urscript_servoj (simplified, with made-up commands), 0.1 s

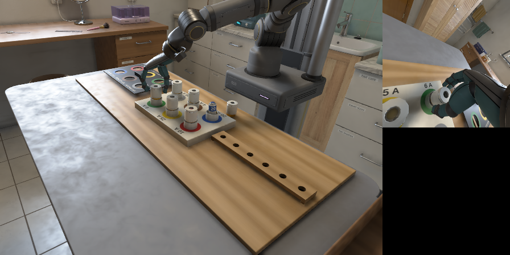R joints -55 53 -68 91 26 43 44, 573 -3 84, -1 2 -100, 61 -79 -2, 45, tips 13 10 104, 20 67 105, 6 68 106. Torso joints 500. Base. Camera 966 651 408, -55 -66 -52, -79 62 4
servoj([-0.9581, 0.9226, -1.1872, 1.5878, 0.4514, 0.7474, 0.7754])
rq_move(113)
set_thumb([0.013, 0.010, 0.104])
set_index([0.020, 0.067, 0.105])
set_middle([0.006, 0.068, 0.106])
set_torso([0.500])
set_base([0.000, 0.000, 0.0000])

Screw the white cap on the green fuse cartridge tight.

servoj([-0.6733, 0.5420, -0.7839, 1.7864, 0.4554, 0.3627, -0.0013])
rq_move(112)
set_thumb([0.013, 0.011, 0.105])
set_index([0.020, 0.068, 0.105])
set_middle([0.006, 0.068, 0.105])
set_base([0.000, 0.000, 0.0002])
